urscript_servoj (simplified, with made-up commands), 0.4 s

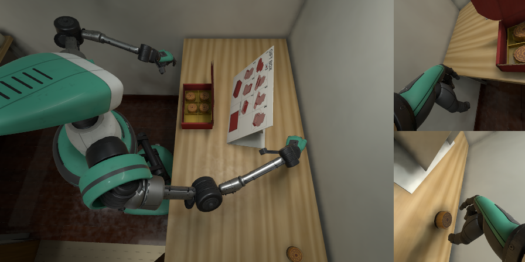R joints 58 27 -19 52 46 -55 -59, 725 -362 858, 33 -32 -89, 73 68 2, 48, tips 15 3 124, 15 90 125, 6 43 75, -10 40 66, -22 39 60. L joints 94 89 -102 134 41 -69 65, 423 344 887, -3 17 -99, -98 -20 0, 45, tips 15 -6 124, 15 -87 126, 6 -43 74, -9 -40 66, -22 -39 60. Torso joints 241. Base. Camera 220 -411 1758, 17 36 -92, 88 -48 -3
right: servoj([1.0099, 0.4746, -0.3312, 0.8994, 0.8055, -0.9534, -1.0316])
right: rq_move(127)
right: set_thumb([0.015, 0.003, 0.124])
right: set_index([0.015, 0.090, 0.125])
right: set_middle([0.006, 0.043, 0.075])
right: set_ring([-0.010, 0.040, 0.066])
right: set_little([-0.022, 0.039, 0.060])
left: servoj([1.6344, 1.5589, -1.7772, 2.3321, 0.7118, -1.1993, 1.1312])
left: rq_move(137)
left: set_thumb([0.015, -0.006, 0.124])
left: set_index([0.015, -0.087, 0.126])
left: set_middle([0.006, -0.043, 0.074])
left: set_ring([-0.009, -0.040, 0.066])
left: set_little([-0.022, -0.039, 0.060])
set_torso([0.241])
set_base([0.000, 0.000, 0.0000])

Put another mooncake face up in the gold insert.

right: servoj([1.0338, 0.4141, -0.3330, 0.7067, 0.8374, -0.8265, -1.1622])
right: rq_move(148)
right: set_thumb([0.015, 0.010, 0.125])
right: set_index([0.015, 0.083, 0.126])
right: set_middle([0.006, 0.043, 0.074])
right: set_ring([-0.010, 0.040, 0.065])
right: set_little([-0.021, 0.039, 0.059])
left: servoj([1.6345, 1.5599, -1.7770, 2.3335, 0.7116, -1.1995, 1.1312])
left: set_thumb([0.015, -0.006, 0.125])
left: set_index([0.015, -0.088, 0.126])
left: set_little([-0.021, -0.039, 0.060])
set_base([0.000, 0.000, 0.0002])
